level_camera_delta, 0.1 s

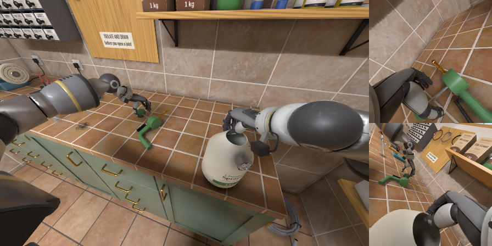R 132 255 271, -13 95 30, -37 -33 87, 0, tips 14 36 104, 16 47 105, 3 46 105, -10 39 101, -24 44 92. L -212 360 523, 0 100 0, -68 0 -73, 53, tips 12 -7 104, 18 -72 105, 3 -72 105, -10 -72 102, -23 -73 92. Camera 442, 0 64 77, 100 0 0

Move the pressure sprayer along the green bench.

R515485516500514500500t504532480i500482491m501491495r500500499l500500500 L500500499500500500499t501500500i500500500m500500500r500500500l499499500
